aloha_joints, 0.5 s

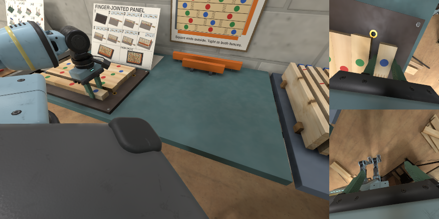R joints 39 130 33 119 144 -98 43, 305 -306 1158, 0 0 -100, 0 -100 0, 110. L joints 113 126 -83 114 94 -87 -67, 202 631 881, 0 1 -100, -83 -56 0, 39. Torso joints 339. Base. Head 57 44. Camera 181 69 1244, 39 61 -69, 84 -54 0
[1.971, 2.196, -1.454, 1.995, 1.639, -1.527, -1.169, 0.35, 0.677, 2.266, 0.568, 2.075, 2.520, -1.714, 0.747, 1.00, 0.339, 0.000, 0.000, 0.000, 0.998, 0.765]

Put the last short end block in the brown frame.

[1.968, 2.200, -1.436, 1.994, 1.647, -1.540, -1.173, 0.53, 0.677, 2.266, 0.568, 2.075, 2.520, -1.714, 0.747, 1.00, 0.339, 0.000, 0.000, 0.000, 0.997, 0.765]
